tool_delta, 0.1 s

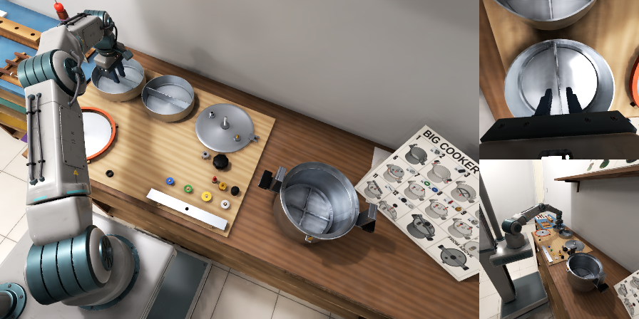R -374 799 743, 0 100 -1, -37 0 -93, 27. Base. Camera 1626, 10 88 46, 99 -11 0

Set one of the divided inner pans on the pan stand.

R500500504500500500500
